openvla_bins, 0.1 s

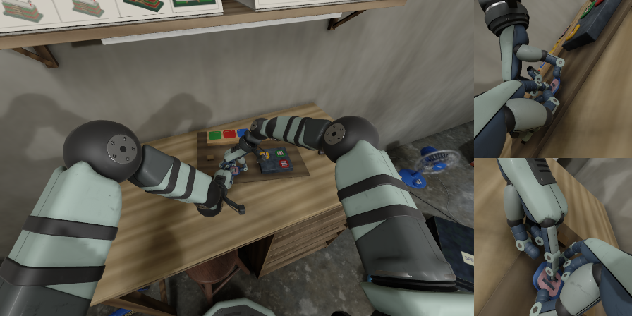R -11 50 728, 5 75 66, -100 1 6, 23, tips 13 14 90, 13 64 92, 5 37 55, -8 35 49. L -35 96 705, 4 37 93, -16 92 -36, 0, tips 27 -65 79, 25 -96 100, 5 -34 54, -8 -32 49. Base. Head -8 48. Camera 590, 0 -67 -74

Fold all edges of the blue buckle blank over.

129 128 127 127 131 125 20 129 130 128 128 128 128 128 128 128 128 128 128 128 128 128 128 128 128 0 128 128 128 128 128 128 128 128 128 128 128 128 128 128 128 128 128
